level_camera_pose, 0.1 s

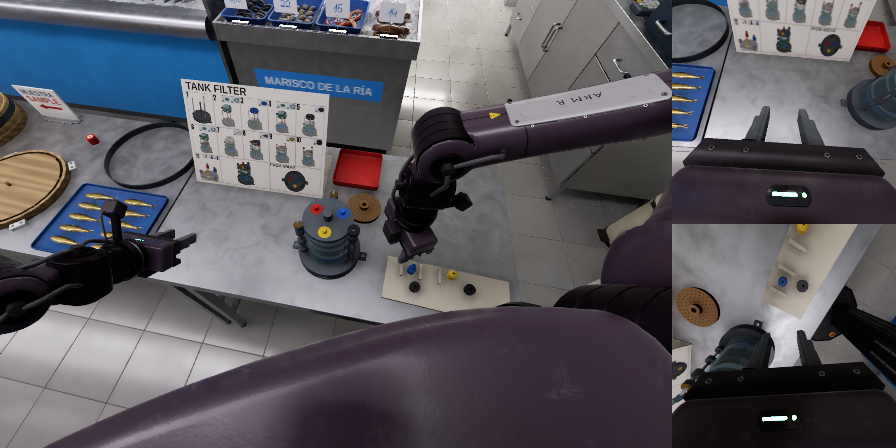R 135 535 266, 0 100 0, 31 0 -95, 37. L -335 526 290, 14 70 70, 98 0 -19, 40. Base. Head -17 58. Camera 714, 0 85 52, 100 0 0
R534634317500600500531500405037 L416632323514570570598500481040 B500500500 E500500

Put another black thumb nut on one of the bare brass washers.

R538636315500600500560500420037
